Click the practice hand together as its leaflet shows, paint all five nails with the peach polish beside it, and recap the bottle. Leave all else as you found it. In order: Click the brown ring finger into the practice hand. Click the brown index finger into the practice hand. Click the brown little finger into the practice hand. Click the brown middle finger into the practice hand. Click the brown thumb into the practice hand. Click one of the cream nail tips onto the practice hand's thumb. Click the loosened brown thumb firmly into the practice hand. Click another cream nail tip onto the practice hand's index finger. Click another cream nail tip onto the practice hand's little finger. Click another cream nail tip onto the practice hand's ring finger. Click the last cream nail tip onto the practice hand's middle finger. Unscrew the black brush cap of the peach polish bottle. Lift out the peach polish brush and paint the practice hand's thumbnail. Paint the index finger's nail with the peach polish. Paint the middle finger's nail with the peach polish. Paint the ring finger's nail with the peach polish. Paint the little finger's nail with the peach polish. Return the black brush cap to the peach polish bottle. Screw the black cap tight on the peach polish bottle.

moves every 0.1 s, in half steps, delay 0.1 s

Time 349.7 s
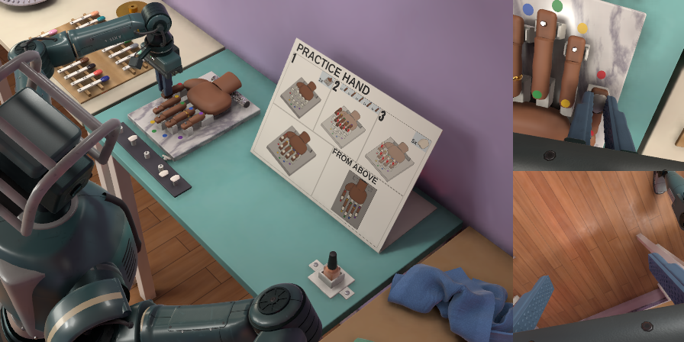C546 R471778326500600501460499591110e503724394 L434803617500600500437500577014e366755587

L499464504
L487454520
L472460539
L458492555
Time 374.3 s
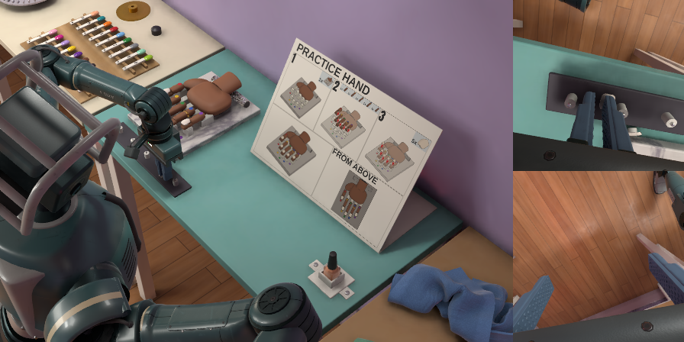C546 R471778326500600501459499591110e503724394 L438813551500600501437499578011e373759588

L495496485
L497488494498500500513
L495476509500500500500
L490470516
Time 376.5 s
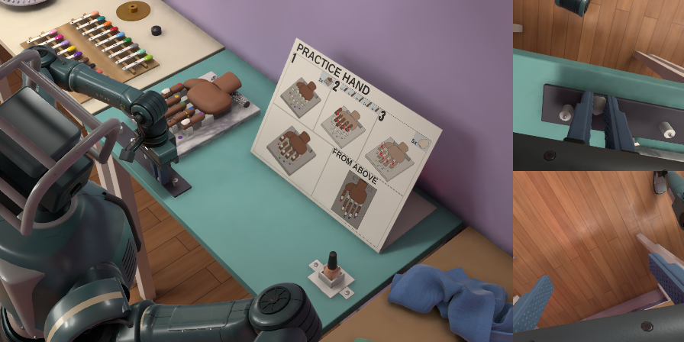C546 R471778326500600501459499591110e503724394 L435815551500600500438500579014e370759588

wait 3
L500484500
L501466506
L503454532
L504454562
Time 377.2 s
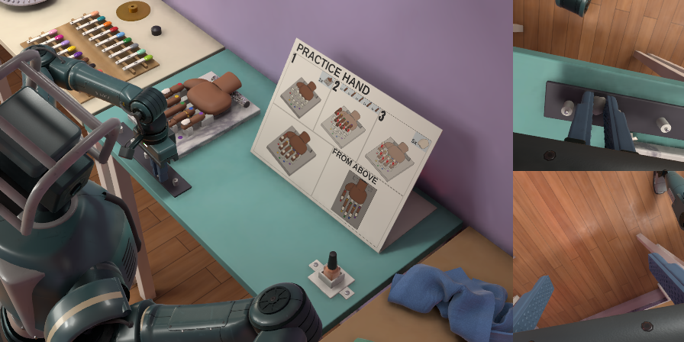C546 R471778326500600501459499591110e503724394 L436811552500600500438500579013e370759588

L507454592500498500500
L507456608
L508458612
L507460608502498502500
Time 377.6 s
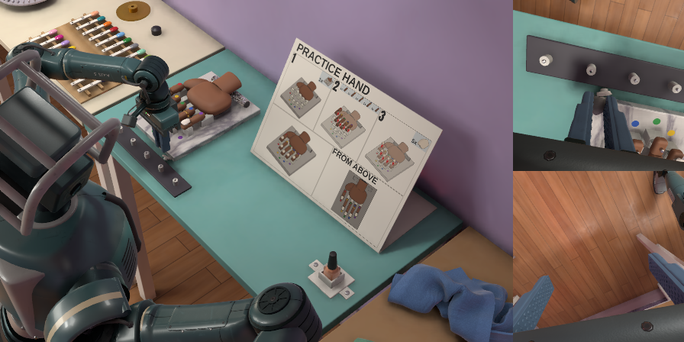C546 R471778326500600501459499591110e503724394 L437802569500600499438501578013e364756586

L506474590
L504490566
L502506536
L502512512500500500500
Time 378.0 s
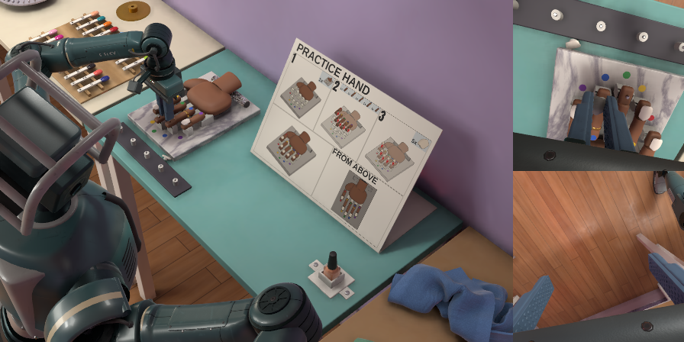C546 R471778326500600501459499591110e503724394 L438796587500600500437500578013e365756586

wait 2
L500500500
hold
L500502500
L500512500
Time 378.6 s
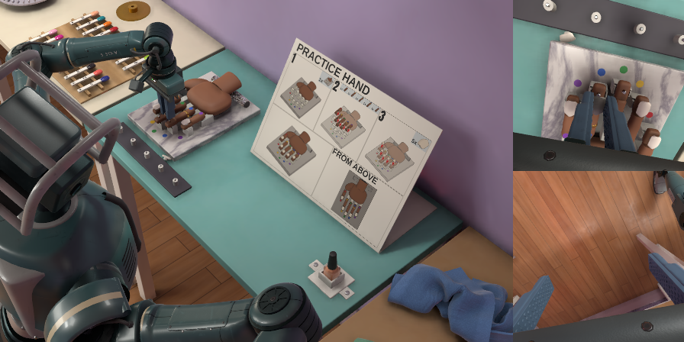C546 R471778326500600501459499591110e503724394 L438797589500600500437500578013e365756586

L498522500
L498524500
L500520500
L502516500
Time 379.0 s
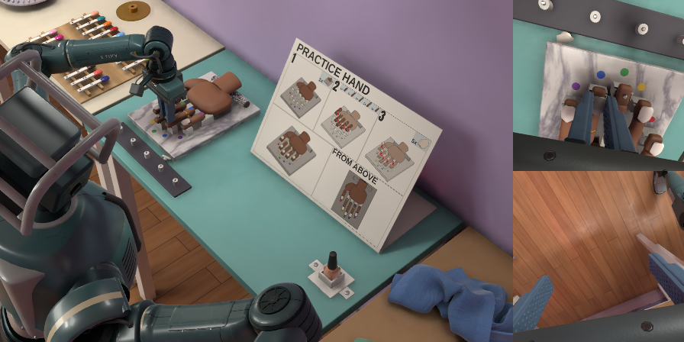C546 R471778326500600501459499591110e503724394 L438801589500600500437500578013e364756586

L500514500
L500516500
L498520500
L498524500
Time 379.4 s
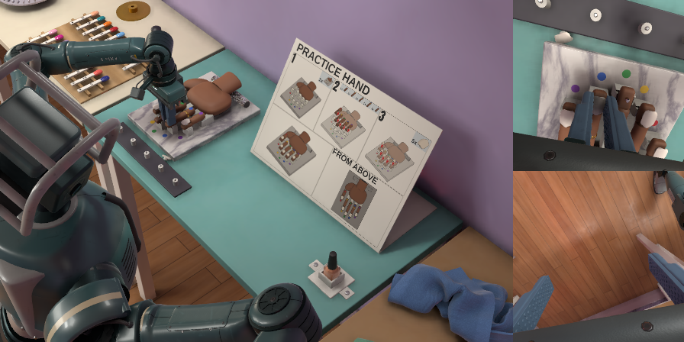C546 R471778326500600501459499591110e503724394 L438803589500600500437500577013e364756586

L500524500
L500514500
L500502500
L500500500
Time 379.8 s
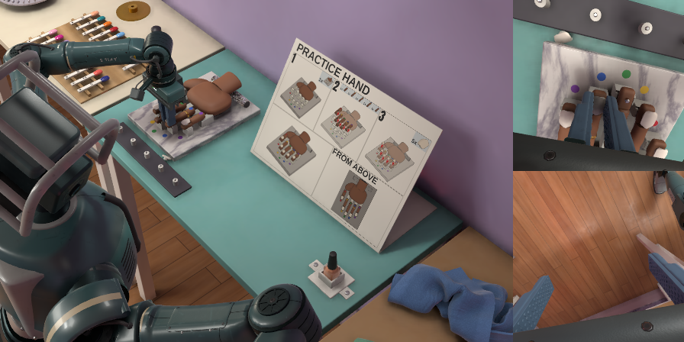C546 R471779325500600501459499591110e503724394 L438803589500600500437500577013e364756586

hold
L500500500
hold
L500500500500500500510
L500500500500500500508
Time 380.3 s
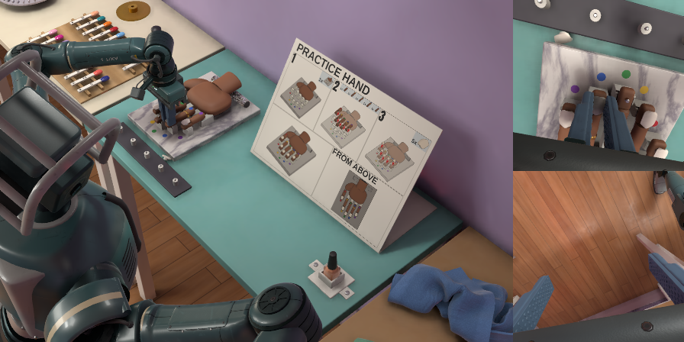C546 R471778326500600501459499591110e503724394 L438803589500600500437500578013e364757586

hold
hold
L500496500
L500480500
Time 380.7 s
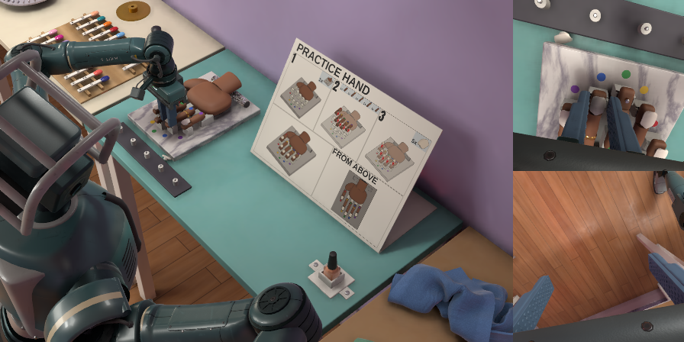C546 R471778326500600501459499591110e503724394 L438803589500600500437500578021e364756586

L499462496
L499454478500496500503
L497460456500492500506
L495486432500486500500
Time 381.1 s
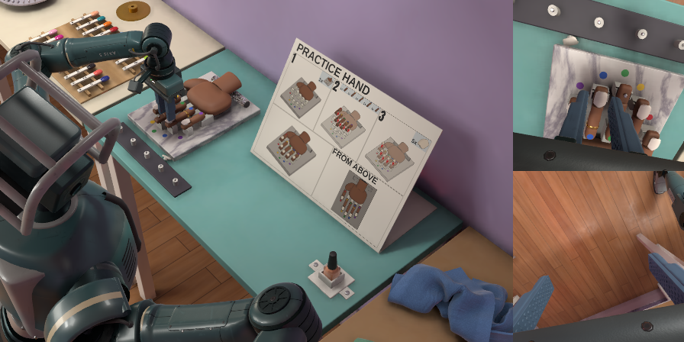C546 R471778326500600500459499591110e503724394 L438795586500600500435500576027e364756586

L493516420500482500500
L493542432500486500500
L494554452500490500500
L497550470
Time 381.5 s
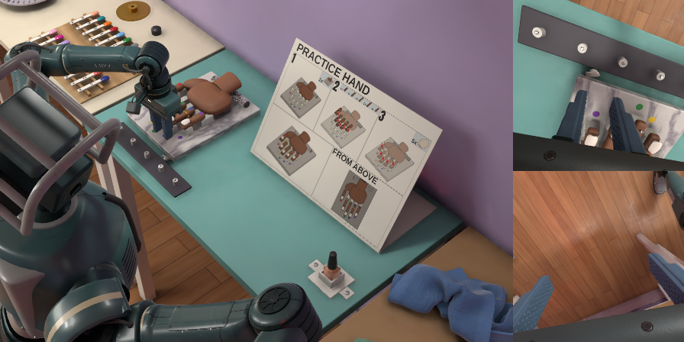C546 R471778326500600501459499591110e503724394 L437800572500600500428500569027e364756586

L499536480498498500500
L499518492
hold
L500500500
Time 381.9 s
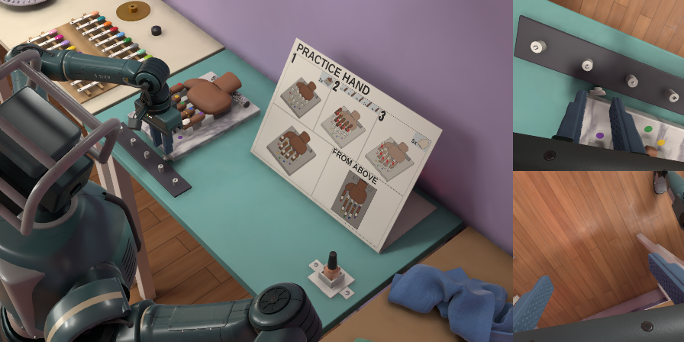C546 R471778326500600501459499591110e503724394 L436806569499600500427500568027e364757586

hold
L500502500
L500514500
L500526498
L500532498
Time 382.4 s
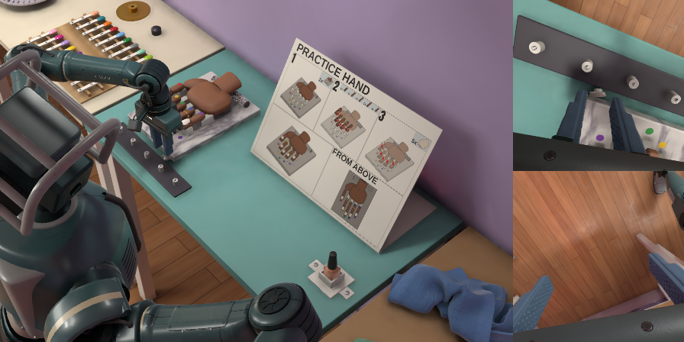C546 R471778326500600501459499591110e503724394 L436808569500600500427500568027e363757586

L500532498
L498528500
L498520500
L500510500
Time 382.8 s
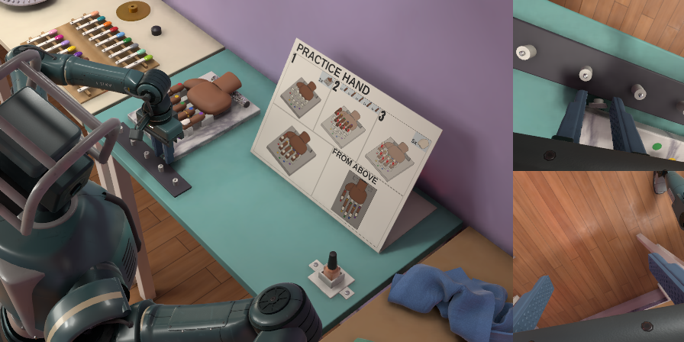C546 R471778326500600501459499591110e503724394 L436814568499600500427500568027e363758586

hold
hold
L500500500500500500489
hold
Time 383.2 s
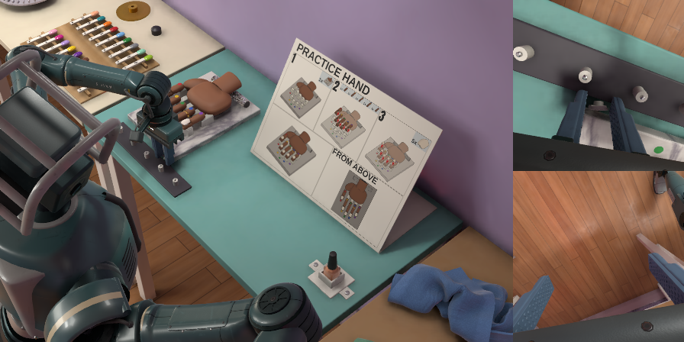C546 R471778326500600501459499591110e503724394 L436815568500600500427500568023e363758586

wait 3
L500500500500500500495
hold
hold
L500492500
L500482500
L500470500
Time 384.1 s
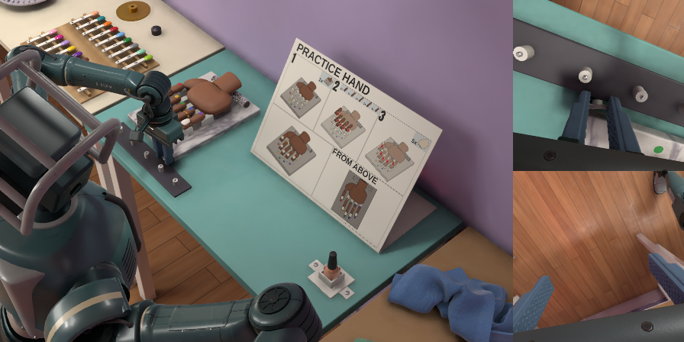C546 R471778326500600501459499591110e503724394 L436814568499600500427500568021e363758586

L500462500
L500472500
hold
hold
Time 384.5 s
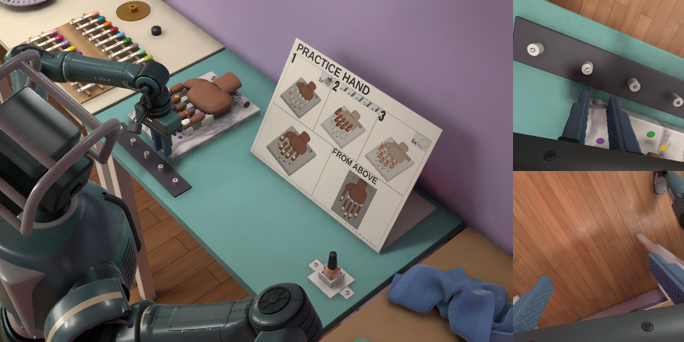C546 R471778326500600501459499591110e503724394 L436808568500600500427500568021e363757586

hold
L519492493509482492500
L538484486520464485500
L550482482529450481500
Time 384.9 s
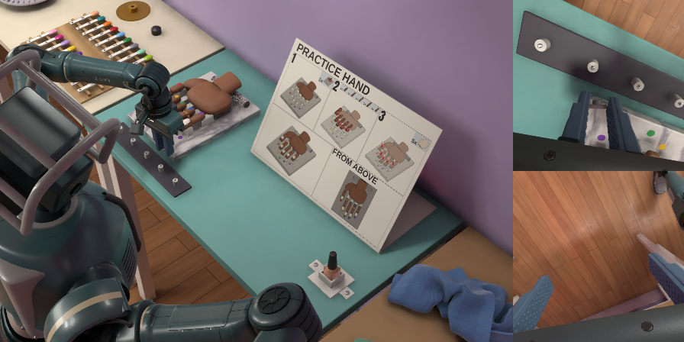C546 R471778326500600501459499591110e503724394 L440806567504600507419499558021e366758587

L550488484535442480500
L548496484538438484500
L546504485541438487500e627530506
L544520483537442492500e631518497
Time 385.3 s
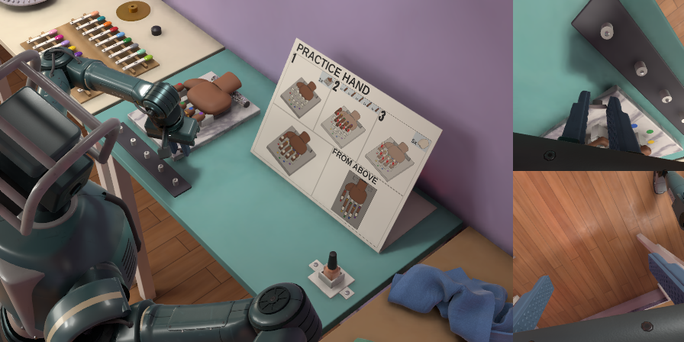C546 R471778326500600500459499591110e503724394 L450805563506593535402499519021e387763589

L540536483534450495500e622504489
L527542494522466499500e579498489
L512538502512482500500e538496494
L503528506e510494498
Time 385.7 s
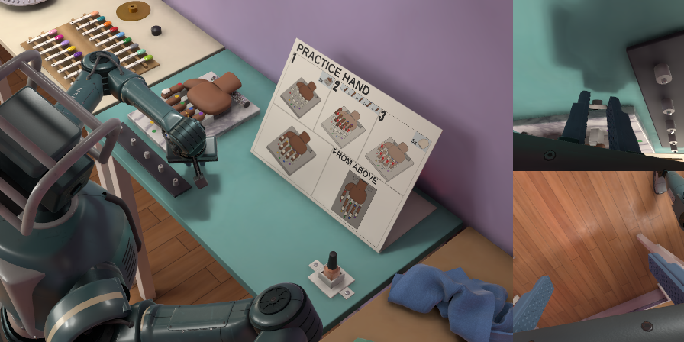C546 R471778326500600501459499591110e503724394 L455812562496586551400499494021e404764587

L500516502500500498510e500492500
L500506500498500498508e498492500
hold
hold
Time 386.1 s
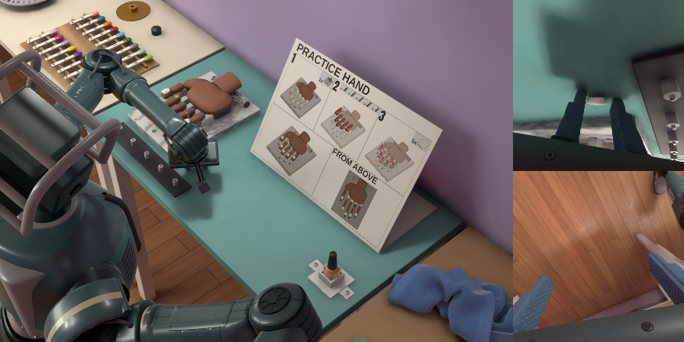C546 R471778326500600501459499591110e503724394 L456815562496586551400500492029e405762587

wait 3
L500490500
L500478500498504500500e498482500
L502478502490520502500e479466505
L504488501480536501500e449464512
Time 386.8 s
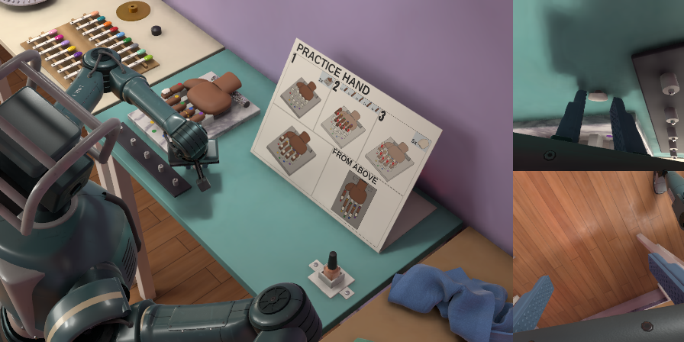C546 R471778326500600501459499591110e503724394 L456813562497586551400500493029e405761587

L504492501470552503500
L502490500465562508500
L500488500463566512500
L500488500464566516497
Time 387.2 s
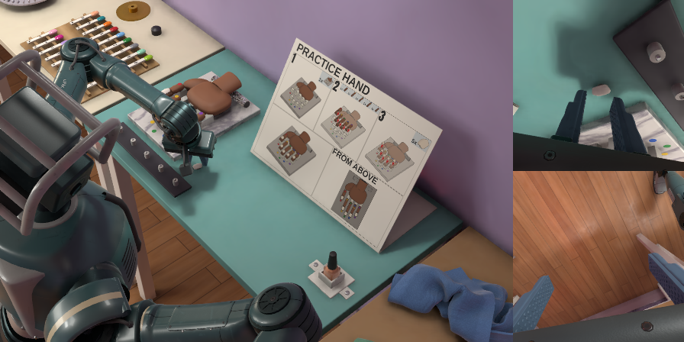C546 R471778326500600501459499591110e503724394 L456810562508594532404499528029e392756589

L498488500468564517500
L496488501473560519500
L496490501480546517500
L496492501488532514500
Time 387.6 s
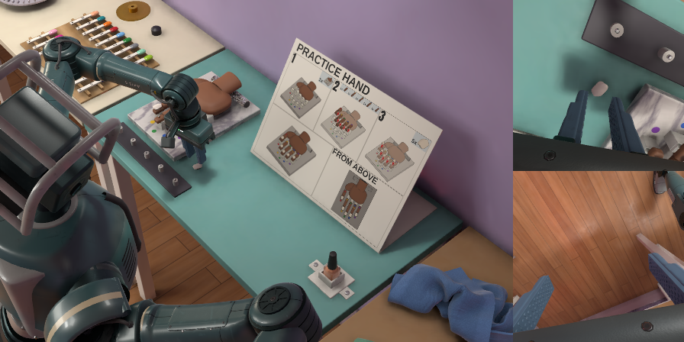C546 R471778326500600501459499591110e503724394 L456808562506600506426500567026e384755589

L498496500495516507500
L500498500498506502500
hold
hold
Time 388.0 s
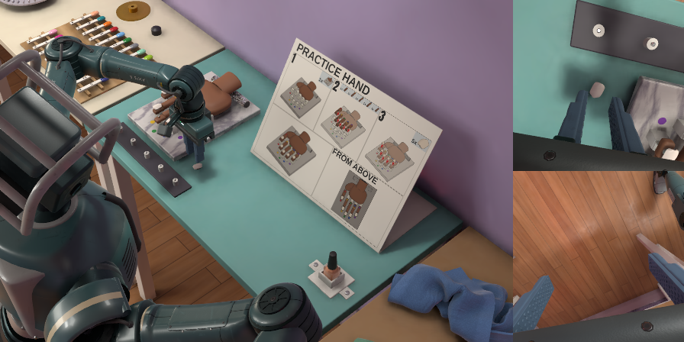C546 R471778326500600501459499591110e503724394 L456807562500600500437500578026e386755589

L500506500500516500500
L502510500500532500500
L502518500500536500500
L502524500500532500500
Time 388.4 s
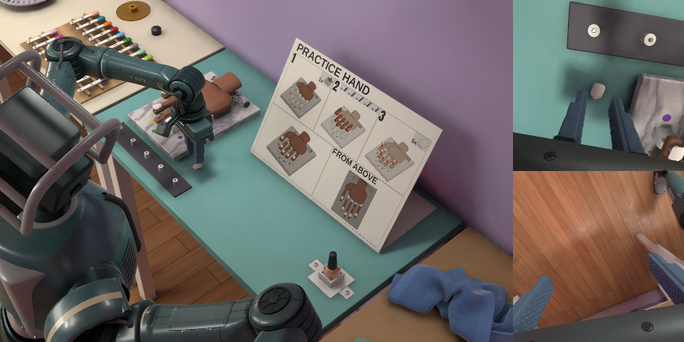C546 R471778326500600501459499591110e503724394 L456808562500600500449500586026e386756589

L500530500500520500500
L500532500
L500528500
L500520500
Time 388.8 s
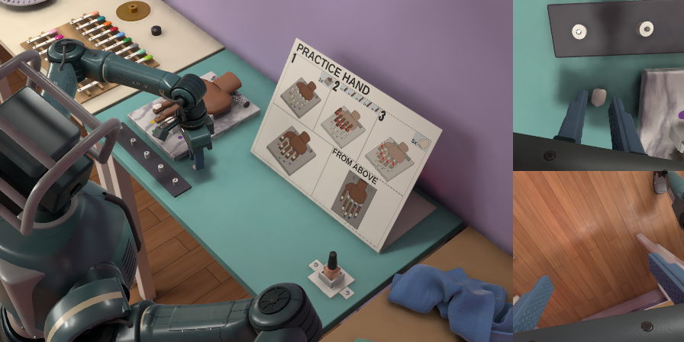C546 R471778326500600501459499591110e503724394 L456813562500600500459500591026e386757589

L500510500
hold
hold
L500500500500500500482
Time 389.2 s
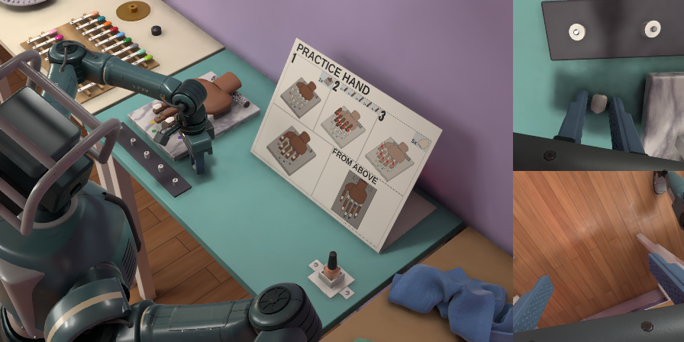C546 R471778326500600501459499591110e503724394 L456816562500600500459500591026e386758589

hold
hold
hold
hold
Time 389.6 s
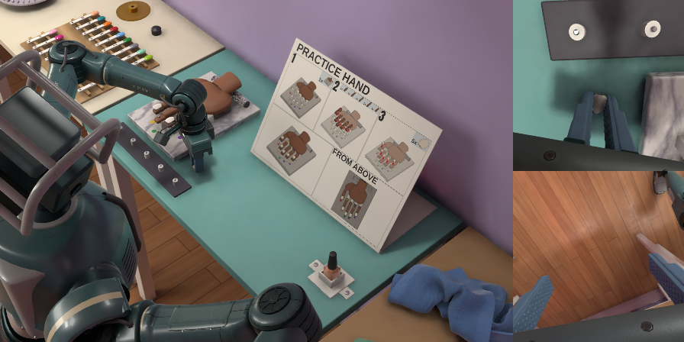C546 R471778326500600501459499591110e503724394 L456816562500600500459500591014e386758589

hold
L500484500
Re500500500 L498464502e496482501
L490440514500498500500
L480426526500496500500
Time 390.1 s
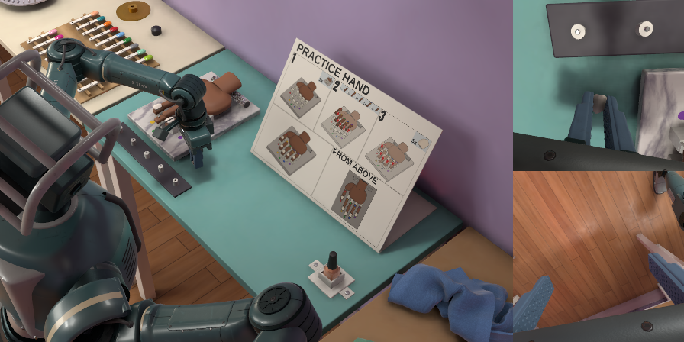C546 R471778326500600501459499591110e503724394 L455809563500600500459500591014e385755589

L466418542500492500500
L457418558500488502500
L445436574500482502500
L434462583500478502500
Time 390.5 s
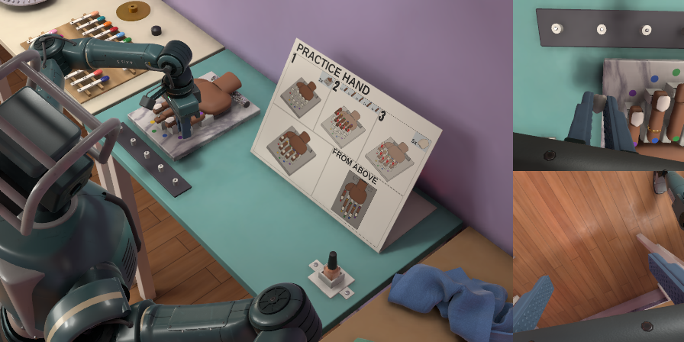C546 R471778326500600501459499591110e503724394 L448795572500600500453500588014e377753589

L431486588500476500500
L434502583500476500500
L450520565502482502500
L466532542502490502500
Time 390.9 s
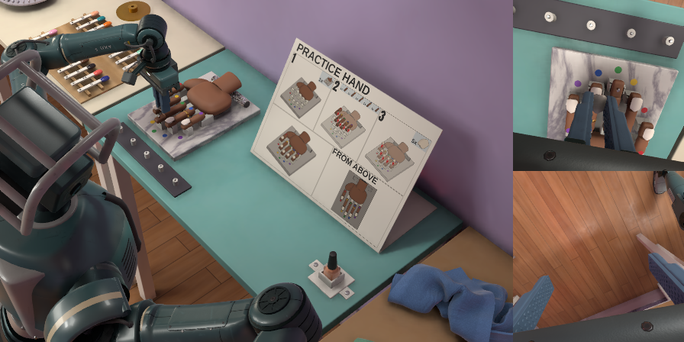C546 R471778326500600501459499591110e503724394 L435792590500600499439501579014e363754586

L483530521
L495520507
hold
hold
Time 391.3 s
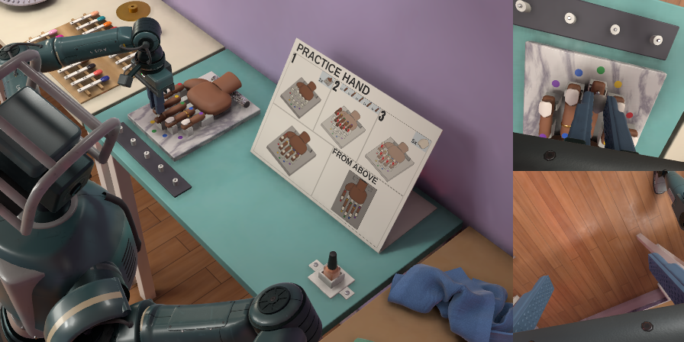C546 R471778326500600501459499591110e503724394 L432798594500600500437500578014e358755584

hold
L500512500
L500522498
L500524498
L500518500
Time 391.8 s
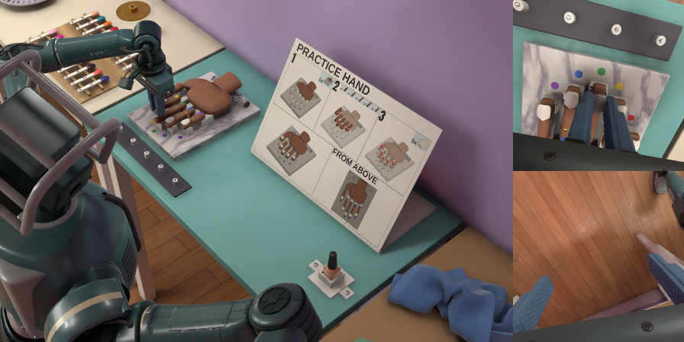C546 R471778326500600501459499591110e503724394 L432800594500600500437500578014e358755584

L500516500
L500516500
L500516500
L500518500
